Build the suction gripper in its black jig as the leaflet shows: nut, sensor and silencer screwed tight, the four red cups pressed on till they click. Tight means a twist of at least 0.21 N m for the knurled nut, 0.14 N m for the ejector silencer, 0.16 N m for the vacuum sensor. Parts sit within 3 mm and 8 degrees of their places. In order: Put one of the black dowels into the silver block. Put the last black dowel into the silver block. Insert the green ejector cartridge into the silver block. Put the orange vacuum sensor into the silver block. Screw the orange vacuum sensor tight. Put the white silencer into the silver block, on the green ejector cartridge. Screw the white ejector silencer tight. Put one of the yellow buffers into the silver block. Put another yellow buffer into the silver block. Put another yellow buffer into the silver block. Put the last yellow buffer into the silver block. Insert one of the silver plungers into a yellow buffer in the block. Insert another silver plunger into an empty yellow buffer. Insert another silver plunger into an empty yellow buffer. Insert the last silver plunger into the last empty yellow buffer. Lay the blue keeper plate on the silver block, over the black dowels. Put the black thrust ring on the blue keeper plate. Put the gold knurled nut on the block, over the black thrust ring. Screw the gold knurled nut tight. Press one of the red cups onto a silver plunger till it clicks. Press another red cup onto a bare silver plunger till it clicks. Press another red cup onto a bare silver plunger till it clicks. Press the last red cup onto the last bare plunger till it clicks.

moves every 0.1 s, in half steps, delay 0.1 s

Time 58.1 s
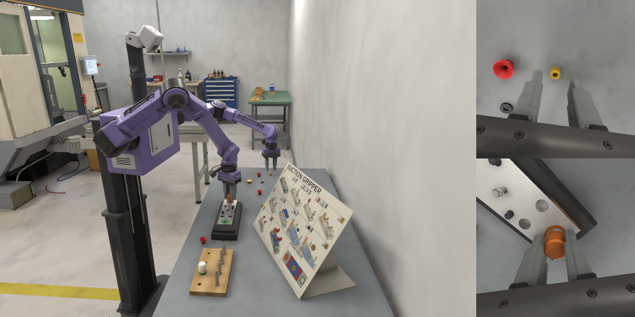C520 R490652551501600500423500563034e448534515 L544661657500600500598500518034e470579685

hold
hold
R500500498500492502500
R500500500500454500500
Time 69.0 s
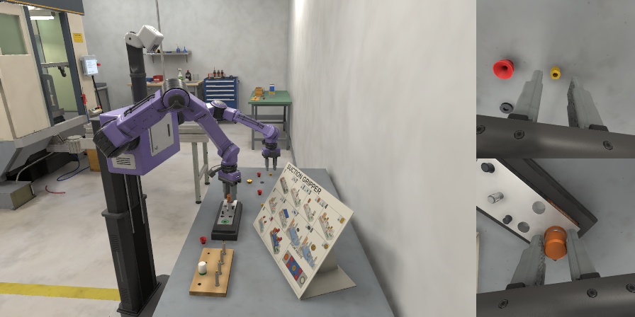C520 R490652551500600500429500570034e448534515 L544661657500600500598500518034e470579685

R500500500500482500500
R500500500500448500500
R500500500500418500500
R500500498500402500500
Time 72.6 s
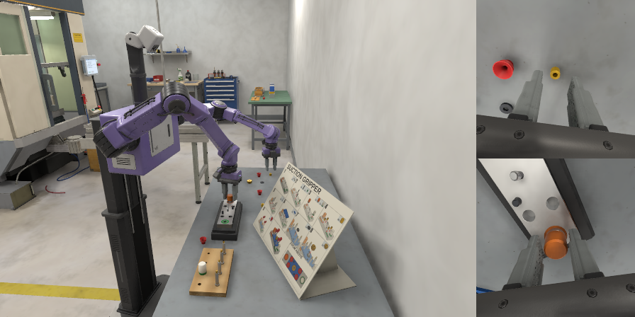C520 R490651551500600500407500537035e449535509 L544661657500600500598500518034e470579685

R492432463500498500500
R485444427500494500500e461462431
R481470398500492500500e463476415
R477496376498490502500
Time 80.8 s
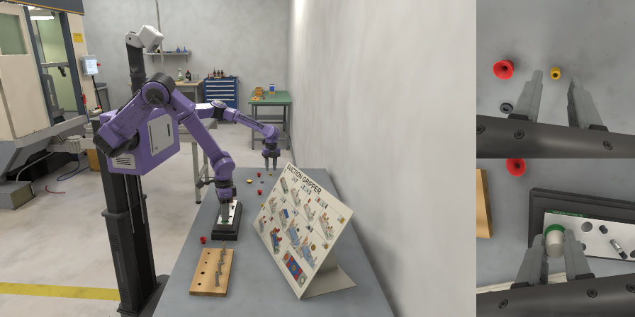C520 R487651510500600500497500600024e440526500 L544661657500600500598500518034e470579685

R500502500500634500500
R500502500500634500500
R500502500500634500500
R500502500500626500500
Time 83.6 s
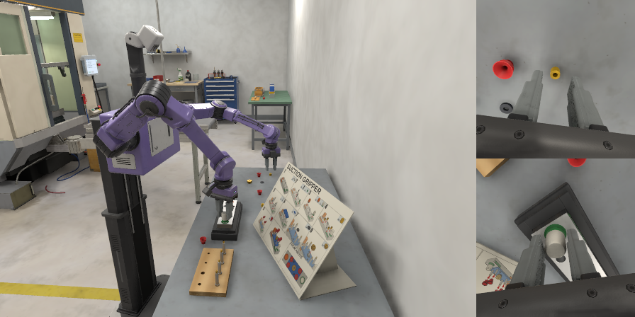C520 R487651510500600500404500529031e438534481 L544661657500600500598500518034e470579685

R500500500500374500500
R500500500500372498500e488542447
R500500500500372500500
R500500500500372500500
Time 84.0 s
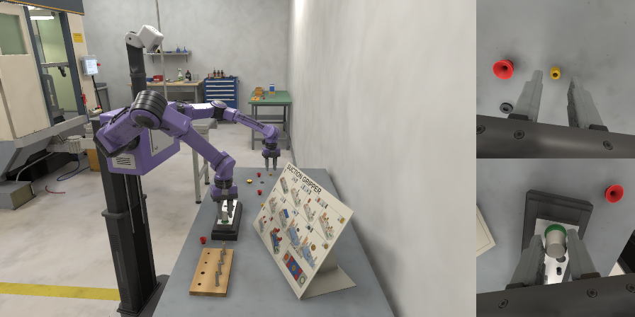C520 R487651510500600500412500452031e436541472 L544661657500600500598500518034e470579685

R500500498500374500500
R500500500502374500500
R500500500502374500500e489540465
R500500500502372500500
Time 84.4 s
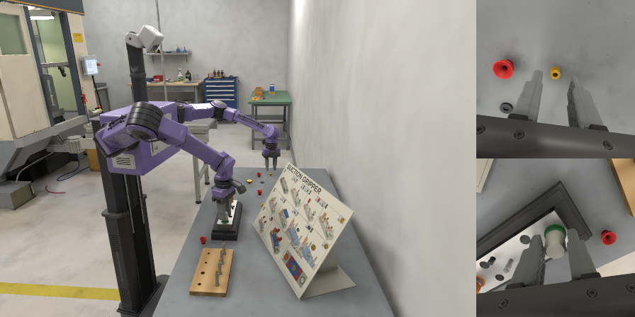C520 R487651510500600500471500404031e434547466 L544661657500600500598500518034e470579685

R500500500500372498500
R500500500500372498500e490534477
R500500500500380500500
R500500500500418500500
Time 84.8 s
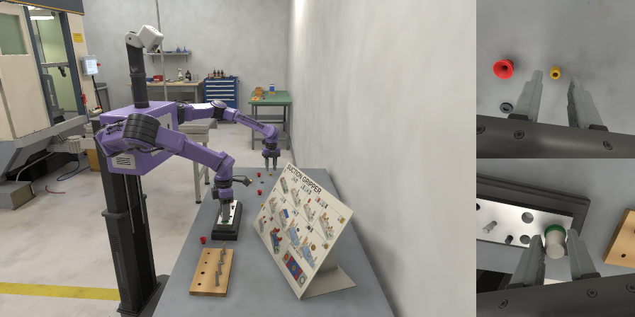C520 R487651510500600500547500412031e433553462 L544661657500600500598500518034e470579685

R500500500500458500500
hold
R498500500500498500481
hold
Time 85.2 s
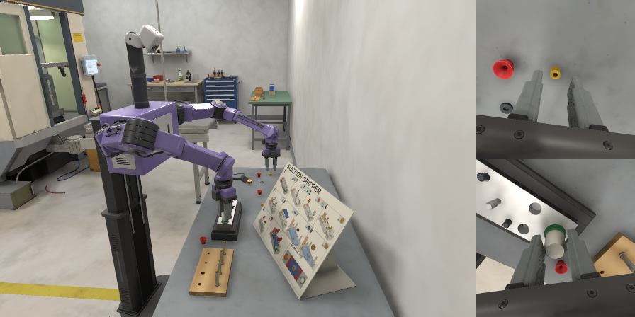C520 R487651510500600500562500422024e433554461 L544661657500600500598500518034e470579685

R500500500500502500500
hold
R500500500500508500500
R500500500500544500500e500494502
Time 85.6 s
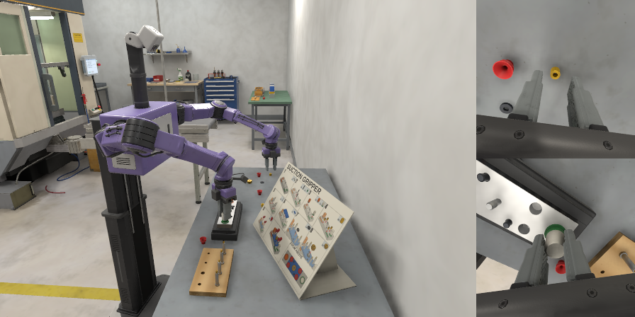C520 R487651510500600500561500421024e433554461 L544661657500600500598500518034e470579685

R500500500500586500500
R500500500500616500500
R500500500500626500500
R500500500500626500500e508468523
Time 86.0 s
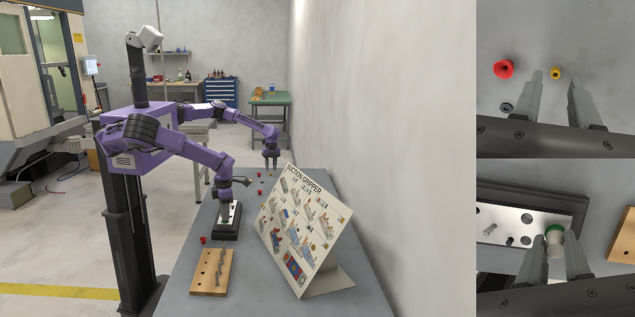C520 R487651510500600500506500400024e434550464 L544661657500600500598500518034e470579685

R500500500500628500500
R500500500500628500500
R500500500500628500500
R500500500500626500500e509464533
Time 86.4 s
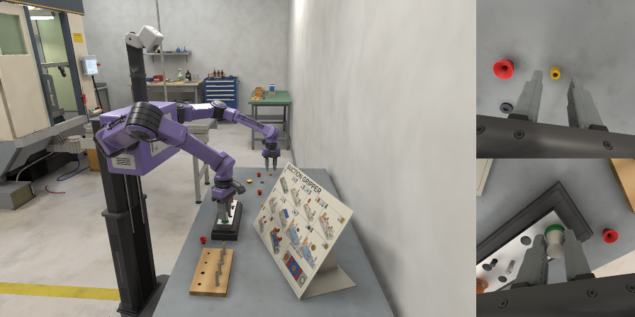C520 R487651510500600500433500425024e435544469 L544661657500600500598500518034e470579685

R500500500500626500500
R500500500500628500500
R500500500500628500500
R500500500500628500500e509464549
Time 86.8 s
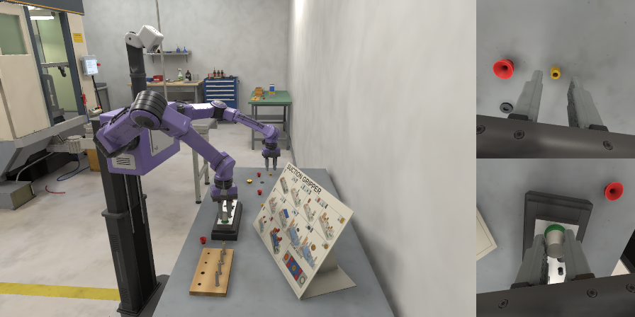C520 R487651510500600500400500494024e437537477 L544661657500600500598500518034e470579685

R500500500500626500500
R500500500500628500500
R500500500500628500500
R500500500500628500500
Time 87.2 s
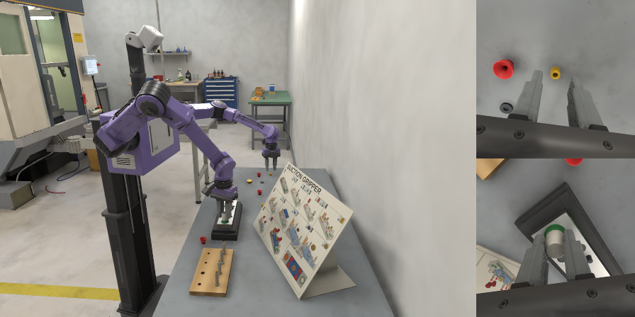C520 R487651510500600500425500567024e439531487 L544661657500600500598500518034e470579685

R500500500500626500500
R500500500500626500500e506482556
R500500500500626500500
R500500500500626500500
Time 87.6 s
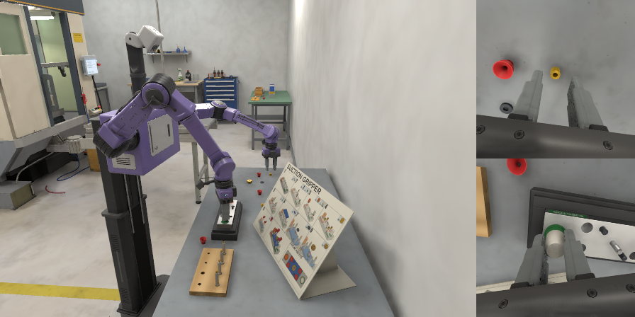C520 R487651510500600500494500600024e440527497 L544661657500600500598500518034e470579685

R500500500500626500500
R500500500500628500500
R500500500500628500500
R500500500500628500500
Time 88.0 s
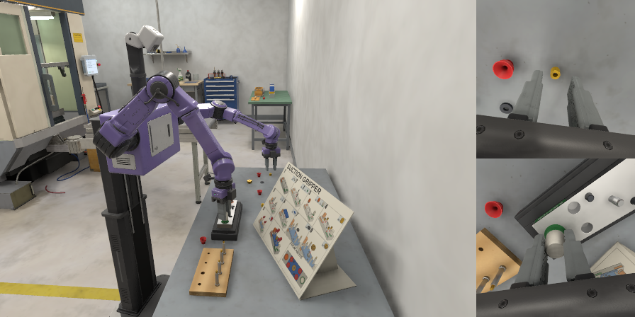C520 R487651510500600500567500575024e441525508 L544661657500600500598500518034e470579685

R500500500500618500500
R500500500500582500500
R500500500500540500500
hold
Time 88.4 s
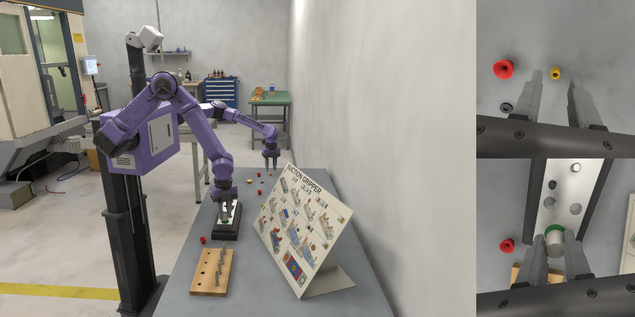C520 R487651510500600500596500528024e441525515 L544661657500600500598500518034e470579685

R500500500500502500500
hold
hold
R500500500500500500510
R500500500500500500507
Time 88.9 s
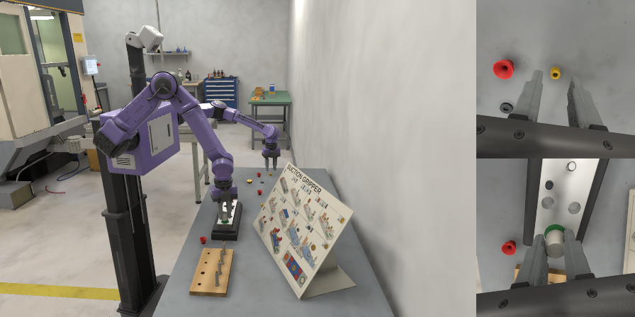C520 R487651510500600500596500527029e441525515 L544661657500600500598500518034e470579685

hold
hold
R500500500500492500500
R500500500500456500500
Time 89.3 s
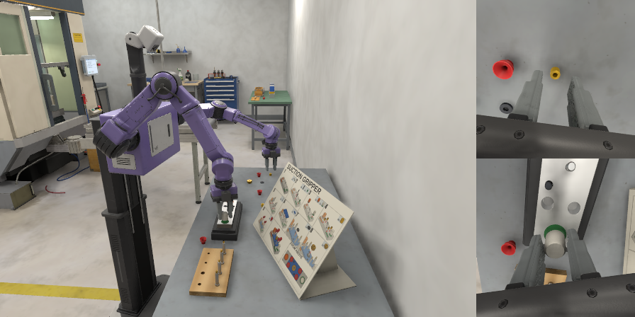C520 R487651510500600500596500528031e441525515 L544661657500600500598500518034e470579685

R500500500500414500500
R498500498500384500500e497502442
R498500498500374500500
R500500498500374500500
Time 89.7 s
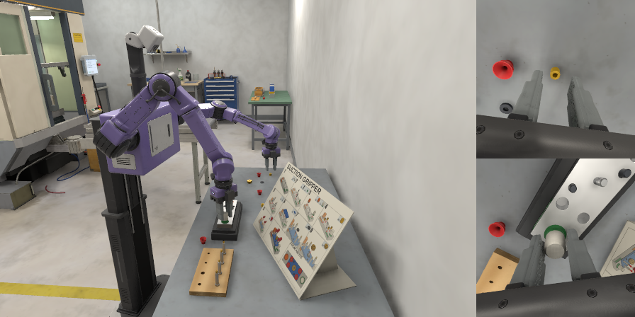C520 R487651510500600500563500578031e441526507 L544661657500600500598500518034e470579685

R500500500500374500500
R500500502500374500500
R500500500500372500500
R500500500500372500500
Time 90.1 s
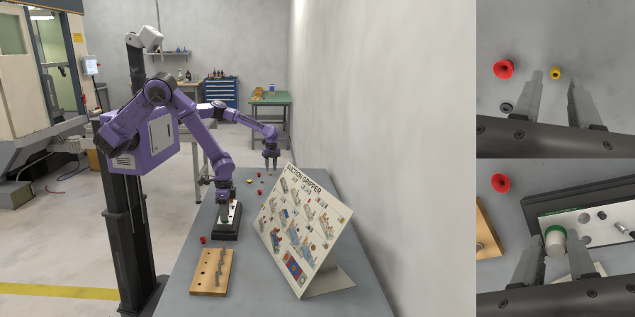C520 R487651510500600500490500599031e440527497 L544661657500600500598500518034e470579685

R500500498500374500500
R500500498500374500500
R500498500500374500500e492530434
R500500500500374500500
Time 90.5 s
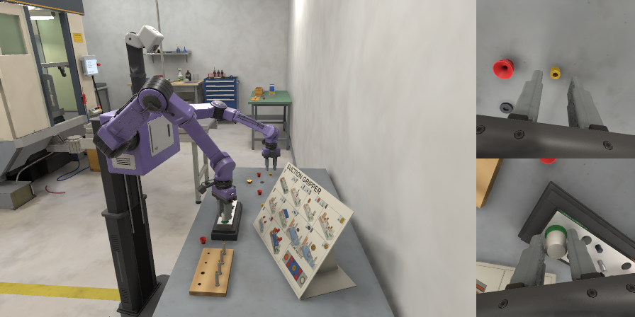C520 R487651510500600500422500563031e439531486 L544661657500600500598500518034e470579685

R500500500500374500500
R500500498500374500500
R500500500500372500500
R500500500500372500500e488540449
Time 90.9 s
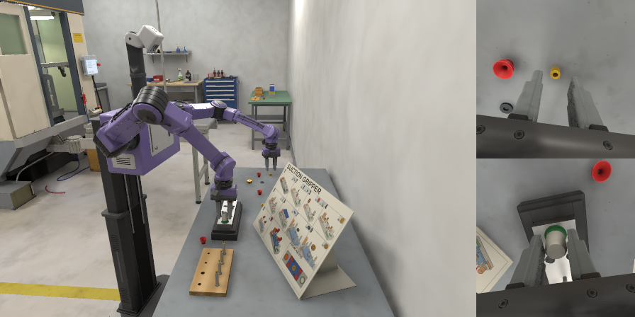C520 R487651510500600500401500490031e437538476 L544661657500600500598500518034e470579685

R500500500500374500500
R500500500500374500500
R500500500502374500500
R500500500502372500500e488540463
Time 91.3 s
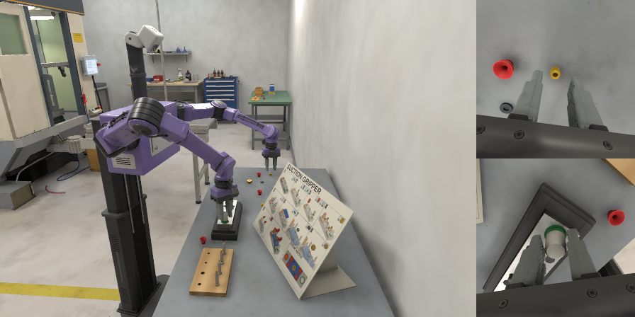C520 R487651510499600500437499423031e435544469 L544661657500600500598500518034e470579685

R500500500502372500500
R500500500500372498500
R500500500500374498500e490536475
R498500500500374500500
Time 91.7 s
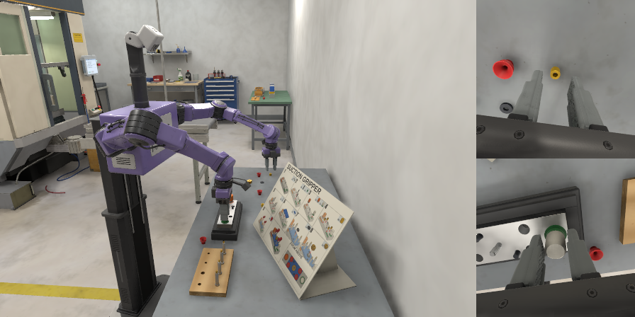C520 R487651510500600500510500401031e434551463 L544661657500600500598500518034e470579685

R498500500500380500500
R500500498500416500500
R500500500500458500500
R500500500
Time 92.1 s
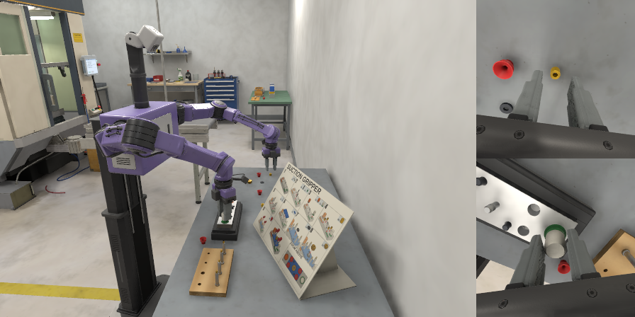C520 R487651510500600500561500421031e433555461 L544661657500600500598500518034e470579685

R500500502500500500481
R500500500
hold
hold
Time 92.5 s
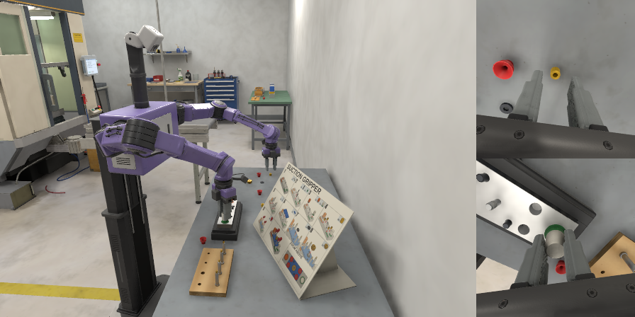C520 R487651510500600500562500421024e433555461 L544661657500600500598500518034e470579685

R500500500500506500500
R500500500500544500500e500494502
R500500500500586500500
R500500500500616500500
R500500500500624500500
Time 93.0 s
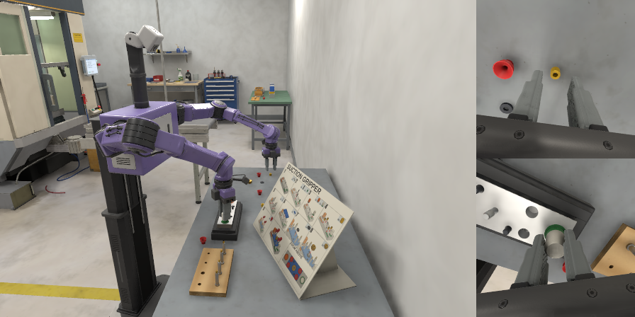C520 R487651510500600500534500406024e433552463 L544661657500600500598500518034e470579685

R500500500500626500500e507468521
R500500500500628500500
R500500500500628500500
R500500500500628500500e509464531
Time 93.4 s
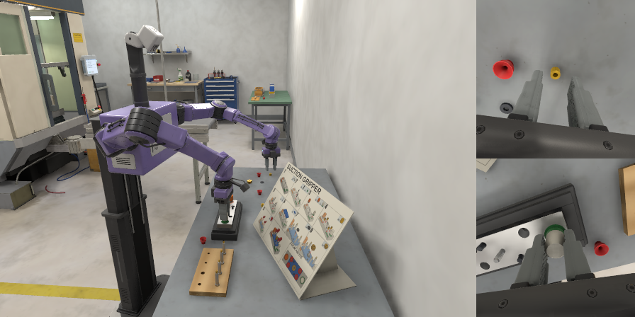C520 R487651510500600500458500409024e435546467 L544661657500600500598500518034e470579685

R500500500500628500500
R500500500500628500500
R500500500500628500500e510462541
R500500500500626500500
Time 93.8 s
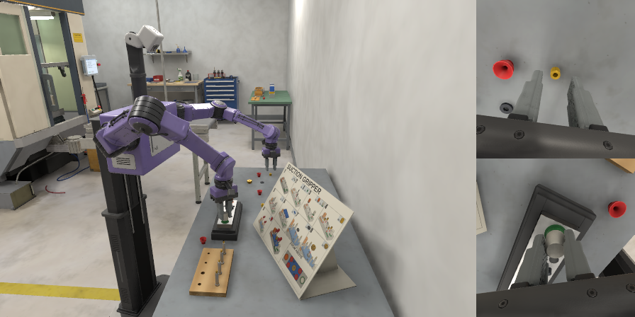C520 R487651510500600500406500466024e437539474 L544661657500600500598500518034e470579685

R500500500500626500500
R500500500500626500500
R500500500500628500500e508466555
R500500500500628500500
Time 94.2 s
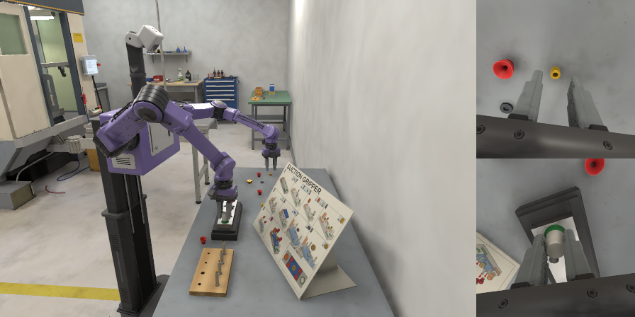C520 R487651510500600500409500542024e439533483 L544661657500600500598500518034e470579685

R500500500500628500500
R500500500500626500500
R500500500500626500500
R500500500500626500500
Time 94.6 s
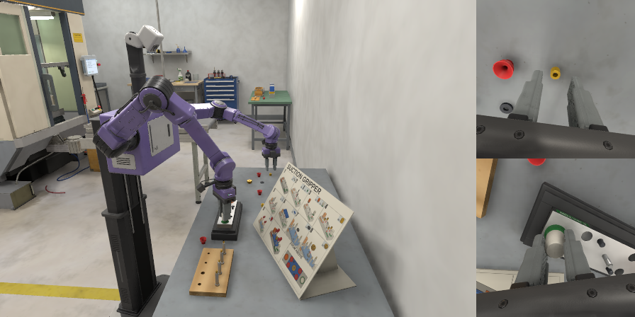C520 R487651510500600500465500594024e440528494 L544661657500600500598500518034e470579685

R500500500500628500500e506488556
R500500500500628502500
R500500500500628502500
R500500500500626500500
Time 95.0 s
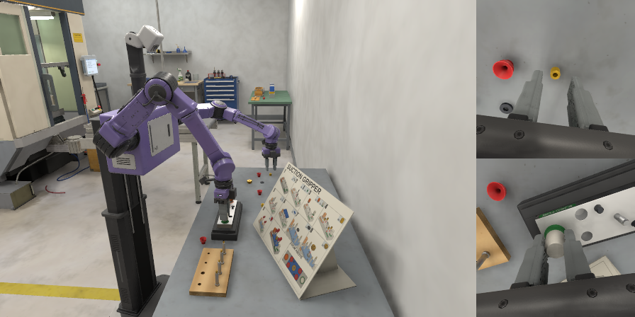C520 R487651510500600500542500591024e441526504 L544661657500600500598500518034e470579685

R500500500500626500500
R500500500500618500500
R500500500500582500500
R500500500500542500500
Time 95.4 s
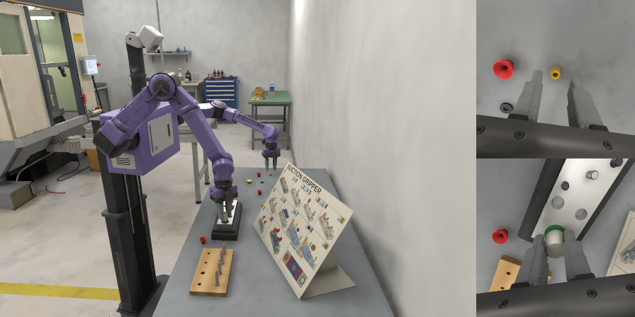C520 R487651510500600500593500537024e441525513 L544661657500600500598500518034e470579685

hold
hold
hold
R500500498500500500510
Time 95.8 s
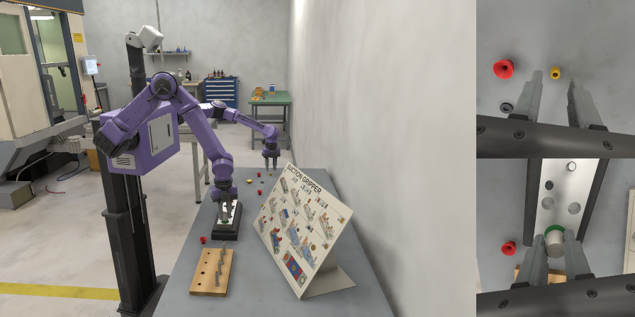C520 R487651510500600500596500527024e441525514 L544661657500600500598500518034e470579685

R500500498500500500507
hold
hold
R500500500500476500500
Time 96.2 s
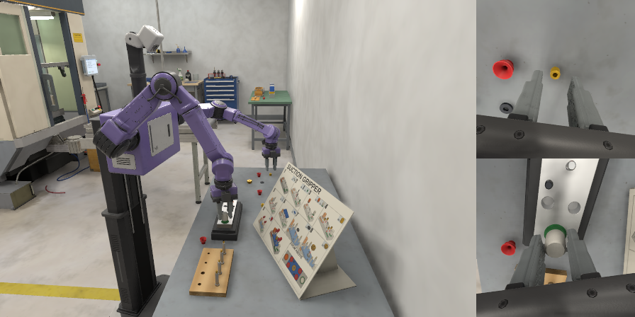C520 R487651510500600500596500527031e441525514 L544661657500600500598500518034e470579685

R500500500500432500500
R500500500500394500500
R500500500500374500500
R500500500500370500500e497506440
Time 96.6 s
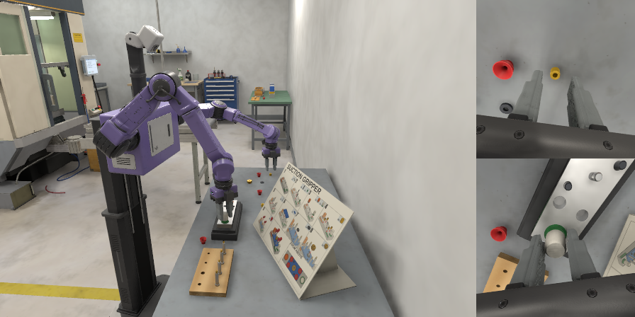C520 R487651510500600500570500572031e441526508 L544661657500600500598500518034e470579685

R498500500500370500500
R498500500500372500500
R500500500500372500500
R500500500500372500500
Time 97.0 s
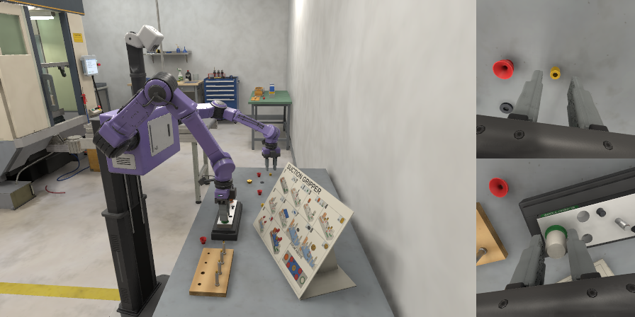C520 R487651510500600500497500600031e440527497 L544661657500600500598500518034e470579685

R500500500500370500500e492522434
R500500500500370500500
R500500500500370500500
R500500498500372500500
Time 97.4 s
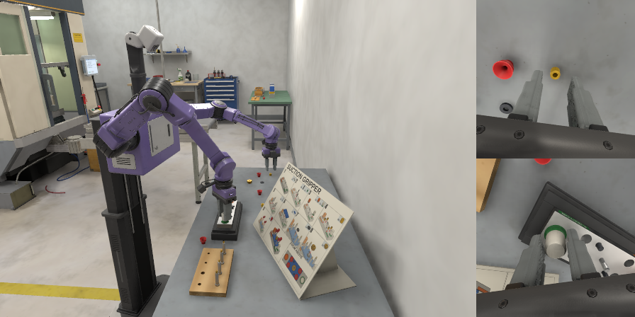C520 R487651510500600500426500567031e439532486 L544661657500600500598500518034e470579685

R500500500500372500500
R500500500500372500500e489538441
R500500500500370500500
R500500498500370500500
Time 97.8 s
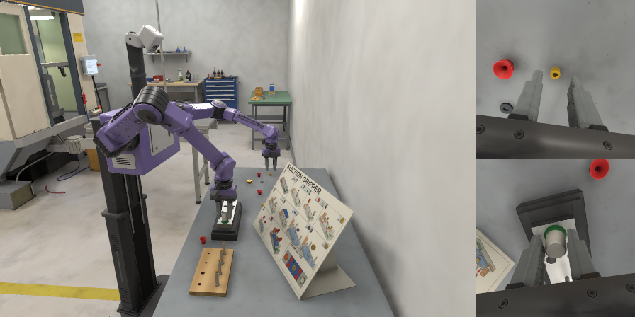C520 R487651510499600500400499494031e437538475 L544661657500600500598500518034e470579685

R500500500502370498500
R500500500502372500500e488542457
R500500500500372500500
R500500500500372500500
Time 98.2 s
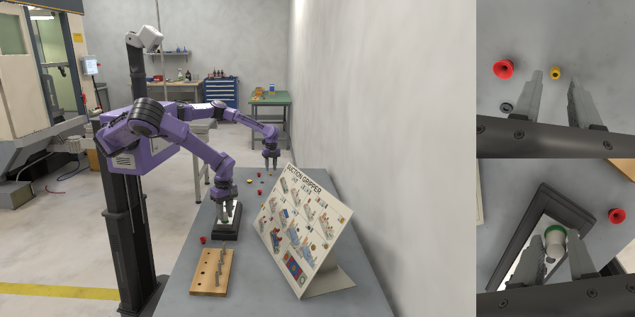C520 R487651510500600500434500424031e435545468 L544661657500600500598500518034e470579685

R500500500500370498500e489538467
R498500500502370500500
R498500498500370500500
R500500498500370500500
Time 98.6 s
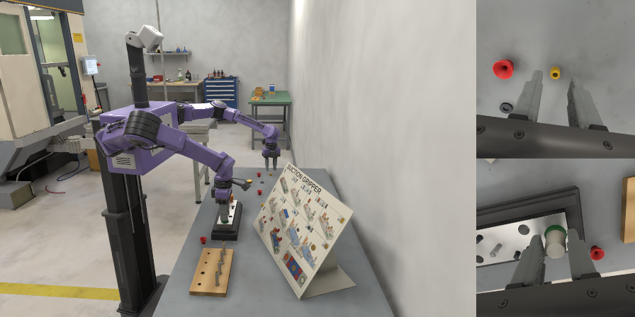C520 R487651510500600500509500400031e434551463 L544661657500600500598500518034e470579685

R500500500500370500500e491536479
R500500500500394500500
R500502500500436500500
hold
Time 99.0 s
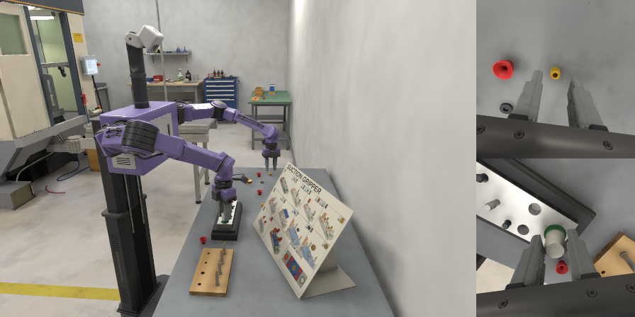C520 R487651510500600500568500427031e432556460 L544661657500600500598500518034e470579685

hold
R500498502502502500481
hold
hold
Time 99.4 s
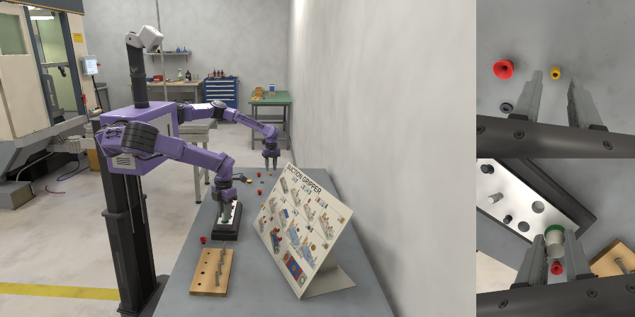C520 R487651510500600500569500428024e432557460 L544661657500600500598500518034e470579685

R500498500500500500500
R500498500500524500500
R500500500500568500500
R500500500500608500500e506474513
R500500500500626500500
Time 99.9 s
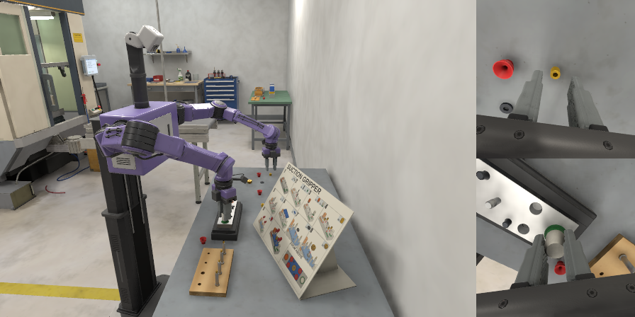C520 R487651510500600500551500414024e433554461 L544661657500600500598500518034e470579685

R500500500500632500500
R500500500500632500500e508466523
R500500500500632500500
R500500500500632500500
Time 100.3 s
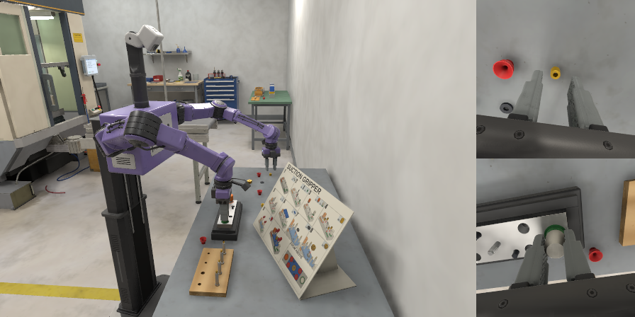C520 R487651510500600500473500404024e435548465 L544661657500600500598500518034e470579685

R500500500500632500500e509462531
R500500498500634500500
R500500498500632500500
R500500498500632500500
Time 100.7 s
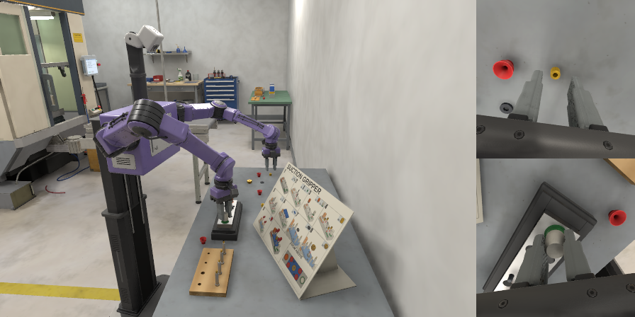C520 R487651510500600500411500454024e436541472 L544661657500600500598500518034e470579685

R500500498500632500500e511462547
R500500498500634500500
R500500498500632500500
R500500500500632500500
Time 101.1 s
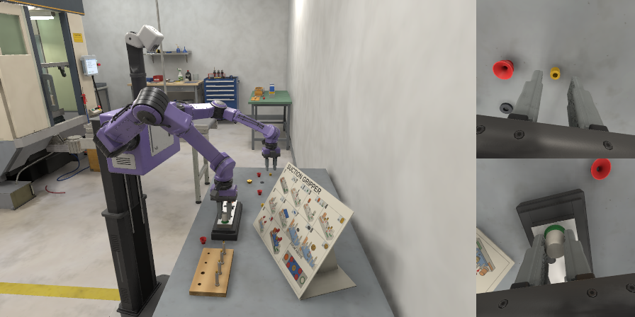C520 R487652510500600500406500533024e438534481 L544661657500600500598500518034e470579685

R500500500500632500500
R498500500500632500500e509474561
R498500500500632500500
R498500500500632502500
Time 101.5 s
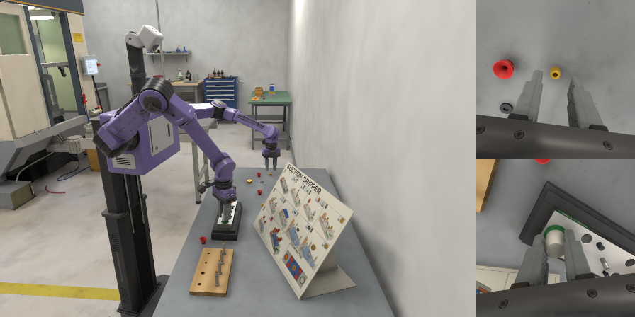C520 R487652510500600500459500591024e440529492 L544661657500600500598500518034e470579685

R498500500500632502500
R498500500500632500500
R498500500500632500500
R498500500500632500500
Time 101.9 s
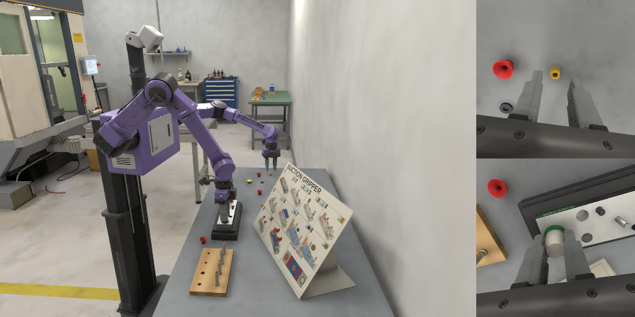C520 R487652510500600500539500592024e441526504 L544661657500600500598500518034e470579685

R498500500500632502500
R500500500500632500500e503498550
R500500500500606500500
R500500500500564500500
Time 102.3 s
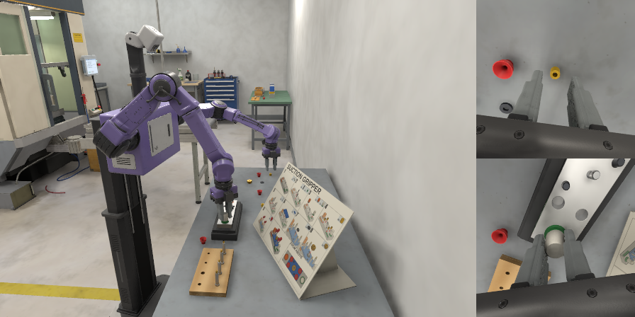C520 R487652510500600500593500536024e442526513 L544661657500600500598500518034e470579685

hold
hold
hold
R500500500500502500510
